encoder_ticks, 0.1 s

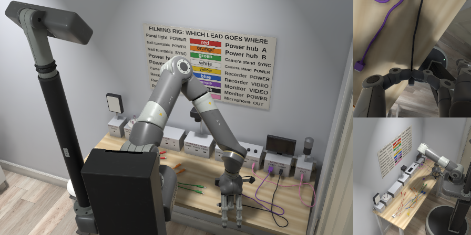R joints 7 66 -46 127 -79 -51 -120, 283 -285 43, -5 8 -100, -98 -21 3, 0, tips 0 -13 158, 30 112 167, 0 8 160, -30 116 164. Torso joints 857. Base. Camera -809 -318 1312, 79 17 -59, 16 -99 -6
2130,2800,1519,3490,1147,1469,687,0,0,-13,158,30,112,167,0,8,160,-30,116,164,857,0,0,2048

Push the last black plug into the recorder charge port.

2126,2793,1514,3493,1137,1466,695,0,0,-7,155,30,107,170,0,-1,155,-30,108,169,857,0,0,2048
